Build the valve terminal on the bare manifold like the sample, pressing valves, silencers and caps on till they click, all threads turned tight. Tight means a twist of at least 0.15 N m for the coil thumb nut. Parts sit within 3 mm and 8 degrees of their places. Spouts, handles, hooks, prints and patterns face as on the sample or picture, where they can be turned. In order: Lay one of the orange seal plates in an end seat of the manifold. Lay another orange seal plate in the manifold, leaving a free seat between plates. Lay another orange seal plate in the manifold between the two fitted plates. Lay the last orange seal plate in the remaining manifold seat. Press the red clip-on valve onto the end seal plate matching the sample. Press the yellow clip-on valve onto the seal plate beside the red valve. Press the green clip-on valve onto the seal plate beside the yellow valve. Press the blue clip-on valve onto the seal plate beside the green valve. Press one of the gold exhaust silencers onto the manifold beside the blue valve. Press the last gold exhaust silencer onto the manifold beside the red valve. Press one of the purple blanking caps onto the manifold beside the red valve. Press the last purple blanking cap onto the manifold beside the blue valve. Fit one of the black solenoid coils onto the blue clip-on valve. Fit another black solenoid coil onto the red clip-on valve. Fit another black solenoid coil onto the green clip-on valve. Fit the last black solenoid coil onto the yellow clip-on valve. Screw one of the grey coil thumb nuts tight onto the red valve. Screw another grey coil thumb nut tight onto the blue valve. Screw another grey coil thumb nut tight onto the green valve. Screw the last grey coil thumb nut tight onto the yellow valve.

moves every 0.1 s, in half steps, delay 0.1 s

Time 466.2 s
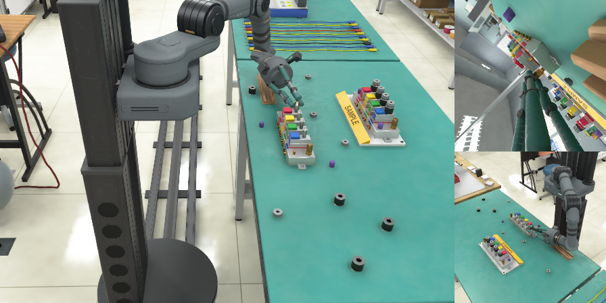C536 R557673557529511405499599511019e521612607

R500512500
R500512500
R502514499
hold
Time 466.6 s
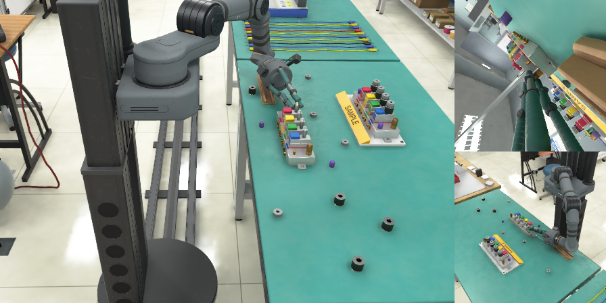C536 R557675557529509405500600510019e521614607

hold
R501506498
R499500498
R499498498
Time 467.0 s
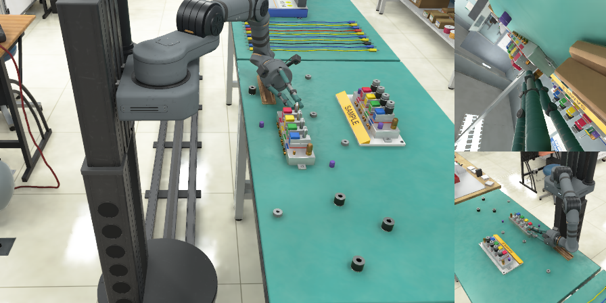C536 R557675557529509405500600510019e521615607

hold
hold
R500498500500502500510
hold
